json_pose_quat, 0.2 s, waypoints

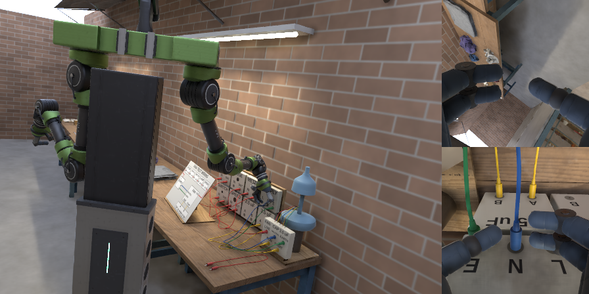R 521 -596 191, 8 -12 -99, 75 66 -2, 24, tips 0 -21 129, 12 20 131, -12 20 131. L 361 504 418, 75 -1 -66, -47 69 -55, 24, tips 0 21 130, 12 -20 131, -12 -20 130. Base. Camera -1217 -347 808, 98 1 -19, 4 -99 13
{"right": {"position": [0.521, -0.596, 0.191], "rotation": [0.062, 0.410, 0.909, -0.037], "gripper": 0.024, "thumb": [0.000, -0.021, 0.129], "index": [0.012, 0.020, 0.131], "middle": [-0.012, 0.020, 0.131]}, "left": {"position": [0.361, 0.504, 0.418], "rotation": [0.378, -0.358, 0.837, -0.168], "gripper": 0.024, "thumb": [0.000, 0.021, 0.130], "index": [0.012, -0.020, 0.131], "middle": [-0.012, -0.020, 0.130]}, "base": [0.000, 0.000, 0.000]}

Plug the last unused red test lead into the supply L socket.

{"right": {"position": [0.521, -0.594, 0.197], "rotation": [0.074, 0.410, 0.909, -0.036], "thumb": [0.000, -0.022, 0.130]}, "left": {"position": [0.362, 0.504, 0.418], "rotation": [0.377, -0.357, 0.838, -0.168], "gripper": 0.025, "thumb": [0.000, 0.021, 0.129]}}
